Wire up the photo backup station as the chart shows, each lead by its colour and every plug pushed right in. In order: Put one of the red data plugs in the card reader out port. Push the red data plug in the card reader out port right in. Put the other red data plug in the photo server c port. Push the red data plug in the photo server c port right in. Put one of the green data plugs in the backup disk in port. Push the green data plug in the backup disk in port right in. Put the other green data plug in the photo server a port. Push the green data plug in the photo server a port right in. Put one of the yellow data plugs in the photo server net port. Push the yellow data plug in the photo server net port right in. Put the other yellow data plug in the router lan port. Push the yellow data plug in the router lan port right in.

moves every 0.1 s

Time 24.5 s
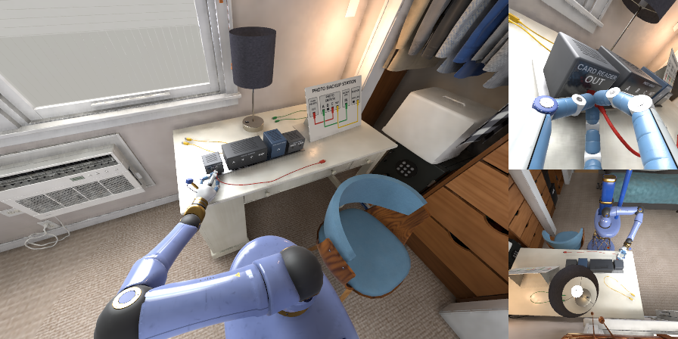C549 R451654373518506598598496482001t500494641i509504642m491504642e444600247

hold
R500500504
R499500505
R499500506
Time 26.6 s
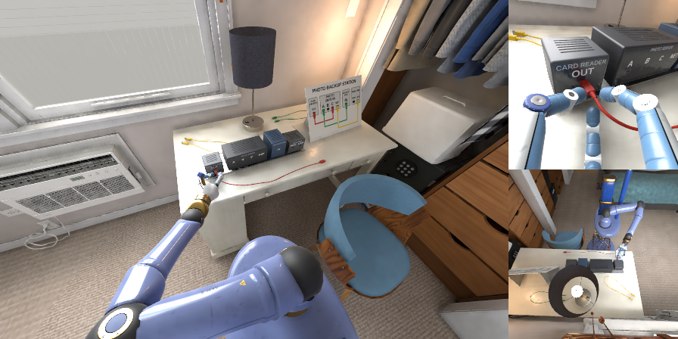C549 R454653368510530595590538478022t500481646i516509646m484509646e449592240

R502498501493501518500i501501501
R504499501493501518500t500499501m499501501
R503500501493500518500
R502499501493500518500
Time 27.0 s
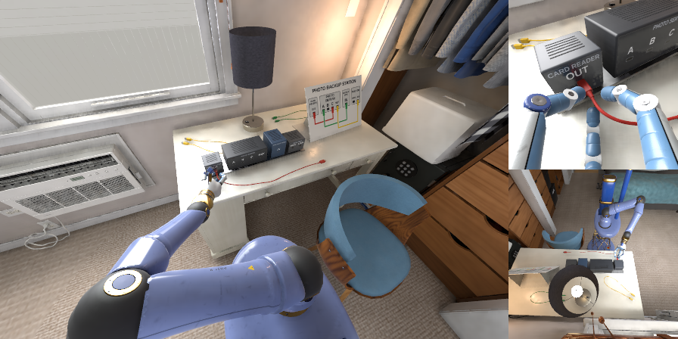C549 R454653368502541591577558472024t500480647i517510647m483510647e453575249

R501499501493500519500
R502499501493500518500
R502499501493500518500
R502499501493500518500
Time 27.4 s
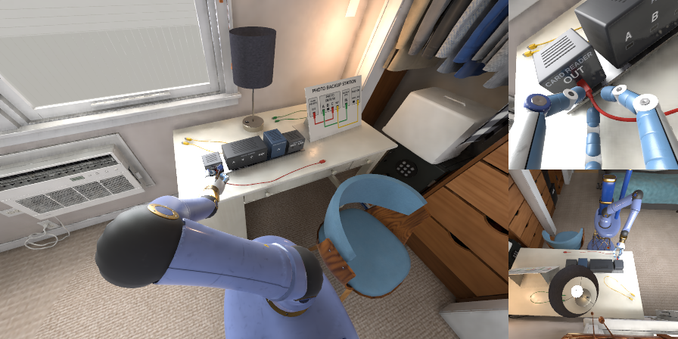C549 R454653368491549586559573465024t500480647i517510647m483510647e464557266

R502499501493500518500
R502499501493500519500
R503499501493500519500
R502499501493500518500
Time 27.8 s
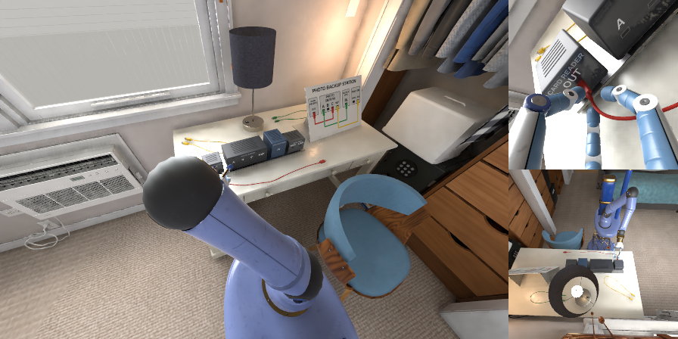C549 R455652368477553581537582456024t500480647i517510647m483510647e476547279

R502500501493500517500
R502500501494500514500
R502500500496500510500
R501500500498500505500
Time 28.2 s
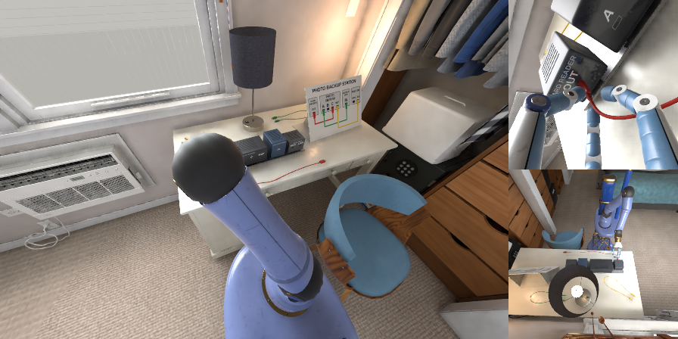C549 R455652369469554578522584450024t500480647i517510647m483510647e483544287

hold
hold
hold
R497500502t500501500i499499500m501499500
R495501503t500503500i497498500m503498500
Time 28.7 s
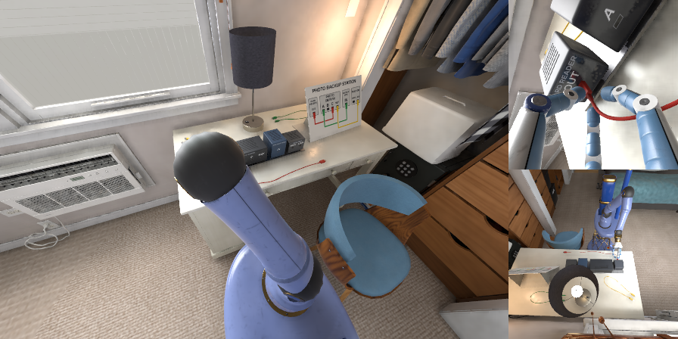C549 R454652369468554578521584450024t500480647i517510647m483510647e483544287

R496501502t500505500i495497500m504497500e500500504
Rt500505500i495497500m505497500e502499504
Rt500505500i495497500m505497500
Rt500503499i496498498m504498498
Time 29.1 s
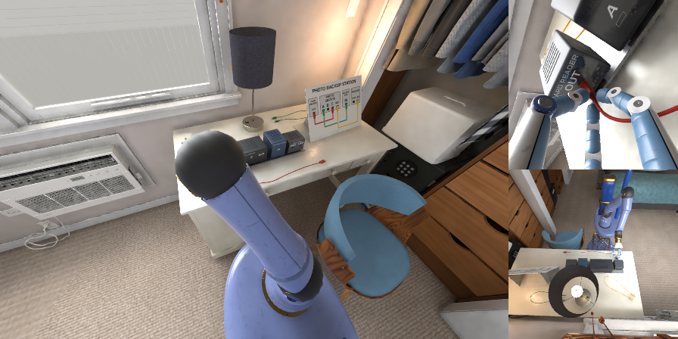C549 R453653370468554578521584450011t500486647i511506647m488507647e484545288

Rt500511495i486492492m513492492
Rt500512493i485491490m515492491
R500500501t500506497i492495496m507496497
R499500502t500508496i488494493m510495494
